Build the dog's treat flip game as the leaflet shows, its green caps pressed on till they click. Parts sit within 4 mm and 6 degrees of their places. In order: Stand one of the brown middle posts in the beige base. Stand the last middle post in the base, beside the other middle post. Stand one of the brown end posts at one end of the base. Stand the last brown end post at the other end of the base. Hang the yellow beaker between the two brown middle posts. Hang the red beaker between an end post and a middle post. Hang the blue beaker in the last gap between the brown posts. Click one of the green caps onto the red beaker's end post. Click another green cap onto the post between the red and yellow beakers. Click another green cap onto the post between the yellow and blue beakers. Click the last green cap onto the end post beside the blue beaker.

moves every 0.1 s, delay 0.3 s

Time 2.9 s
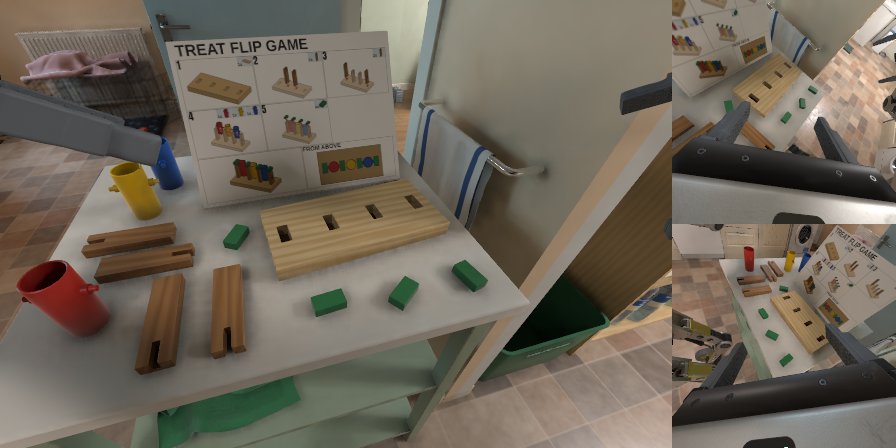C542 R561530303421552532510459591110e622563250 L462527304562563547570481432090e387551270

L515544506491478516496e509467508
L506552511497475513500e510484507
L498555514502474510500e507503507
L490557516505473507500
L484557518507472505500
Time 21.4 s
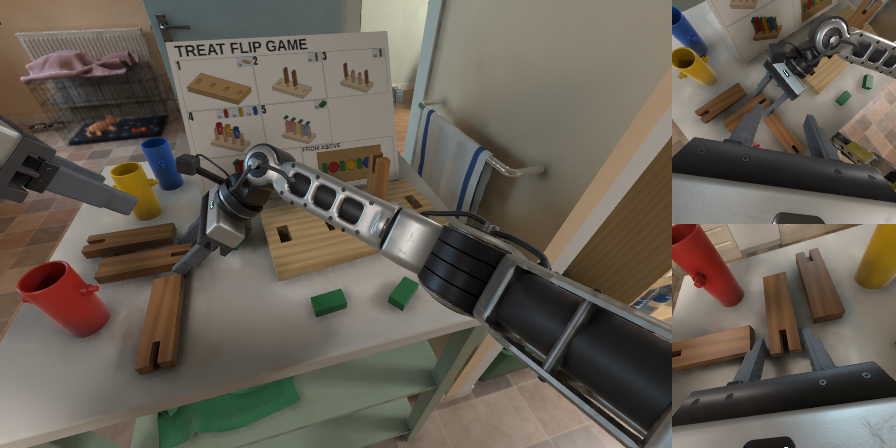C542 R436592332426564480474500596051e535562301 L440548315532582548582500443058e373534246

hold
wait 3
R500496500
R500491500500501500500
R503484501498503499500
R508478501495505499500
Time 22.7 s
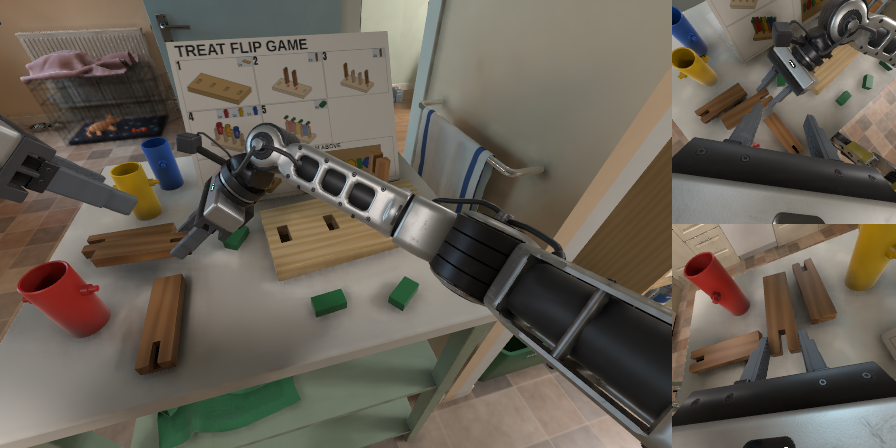C542 R439583332426565481483509598039e540559304 L440548315532582548582500443058e373534246

R529473506477521494500
R528474507476522494500
R527475507476522494500
R526476507476522494500
R525478508476523493500
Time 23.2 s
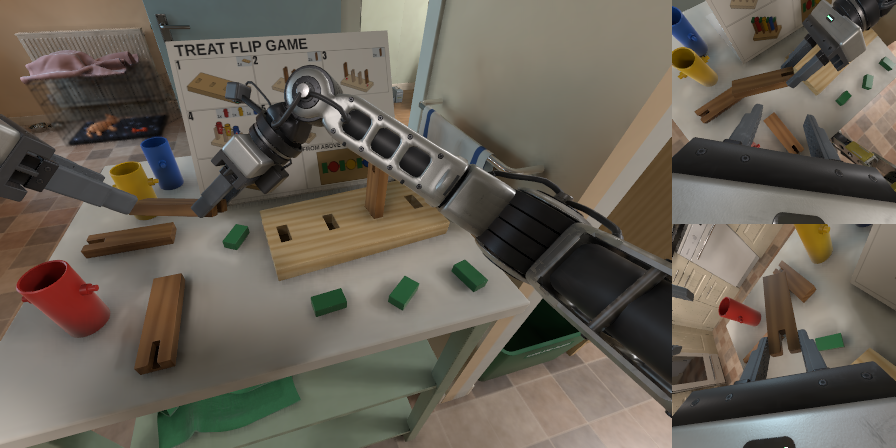C542 R455566335427566484522545587039e553554307 L440547315532582548582500443058e373534246

R525480508476523493500
R524482508476523493500
R524484508475523493500
R523486508475524493500
R522488508475524492500
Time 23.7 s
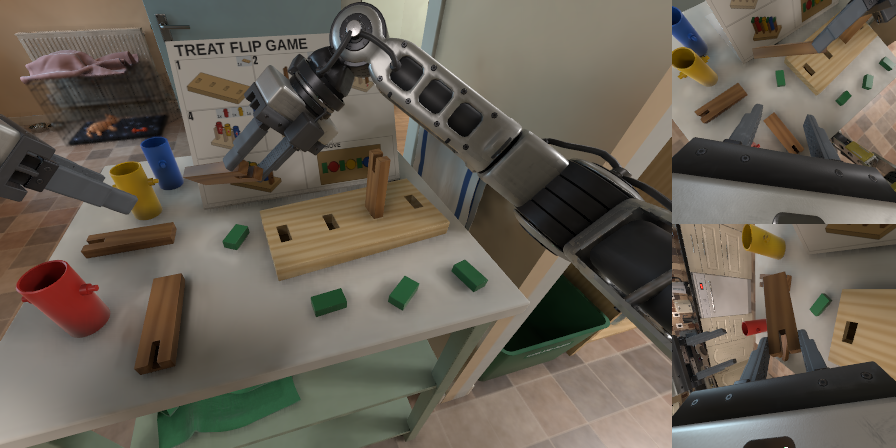C542 R469554339428568485557570543039e561547309 L440547315532582548582500443058e373534246

R522490508475524492500
R521493508475524492500
R521496508475524491500
R519499507475524491500
R519501506475525490500
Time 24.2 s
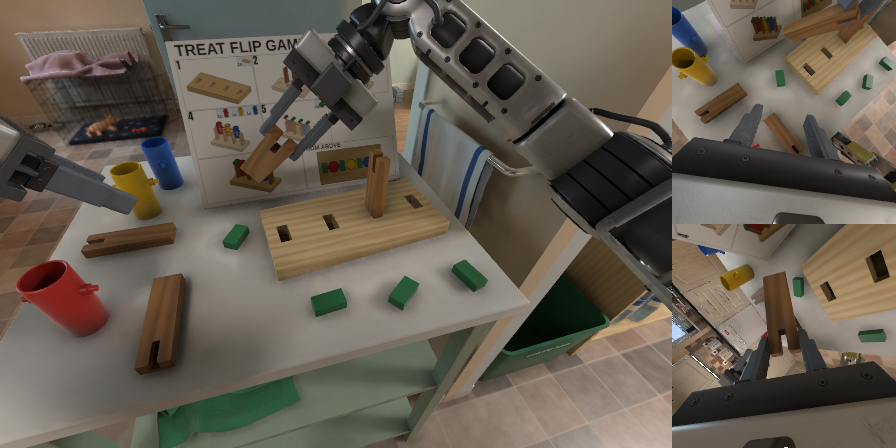C542 R481547343431571484573566480039e567541309 L440547315532582548582500443058e373534246

R518504506476525490500e505497499
R517506505477523490500e503499499
R514509504480521491500
R512511503483518492500
R509514502487513494500
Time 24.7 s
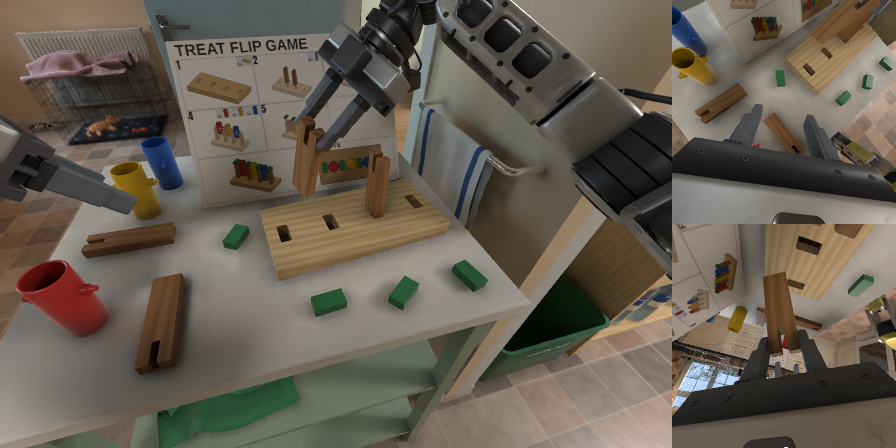C542 R492546347436575481559531425039e570537309 L440547315532582548582500443058e373534246

R505515501492508497500
R502513500
R501509500
R500504500500500500500
hold
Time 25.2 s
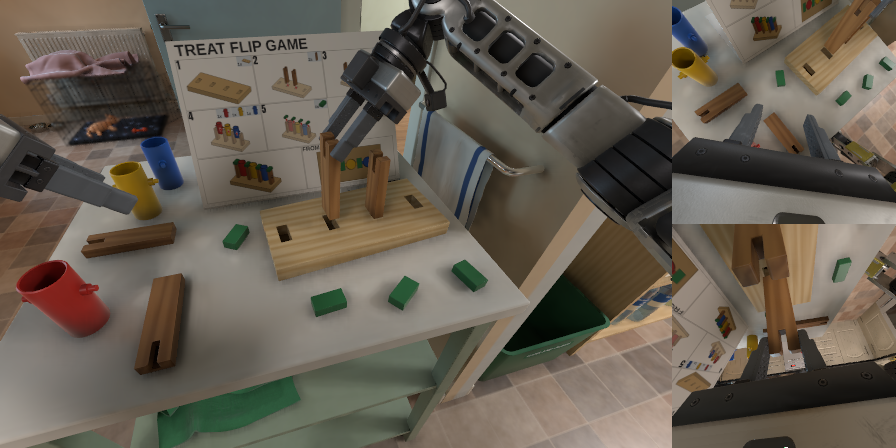C542 R498553348440576477536501407039e572538308 L440548315532582548582500443058e373534246

hold
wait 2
R500501500
R499502501501500499500
R499504501
R499504500
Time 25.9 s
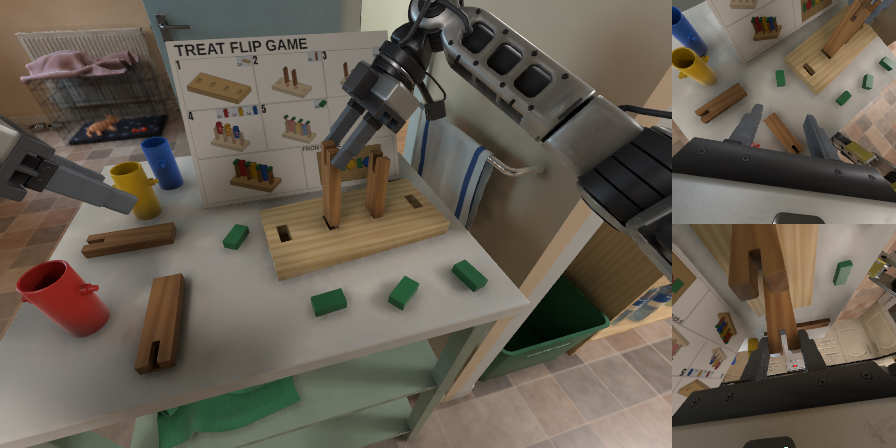C542 R498555348440576477535500406039e573539308 L440548315532582548582500443058e373534246

R499506499
R500506500
R500506500
R500505500
R500505500
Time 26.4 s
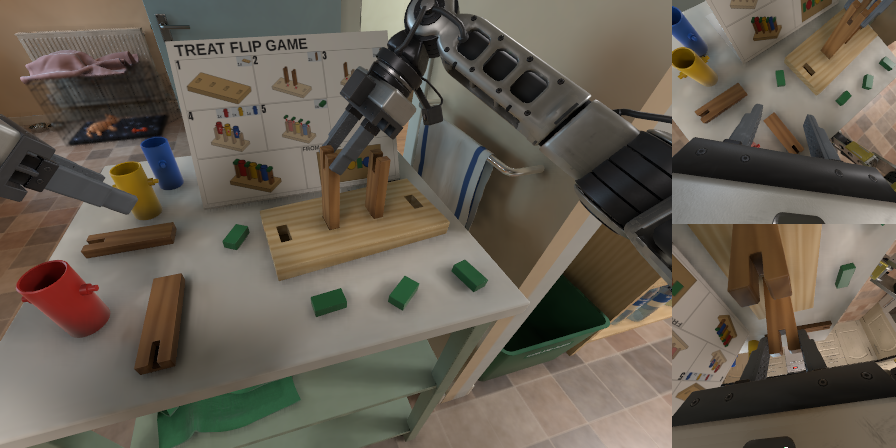C542 R497558348440577478535501406039e573540308 L440548315532582548582500443058e373534246

R500505500
R500506500
R500506500
R501505500
R501504500
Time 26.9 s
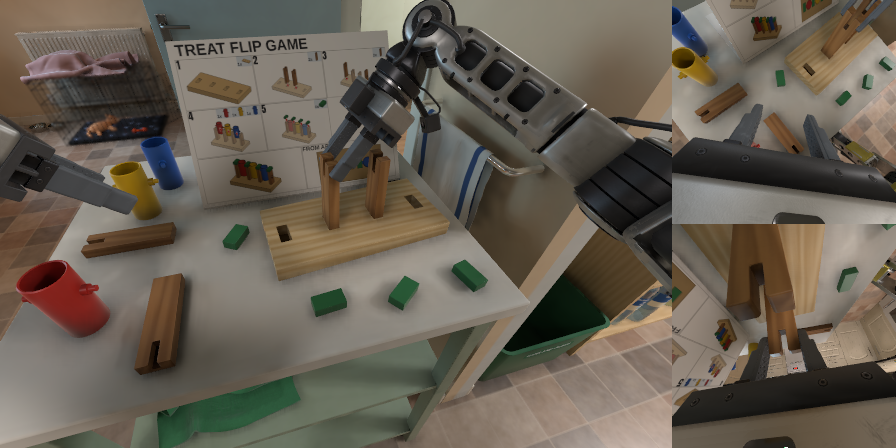C542 R497561348440577478535501406039e573542308 L440548315532582548582500443058e373534246

R500503500500500500513
hold
hold
hold
R500500500
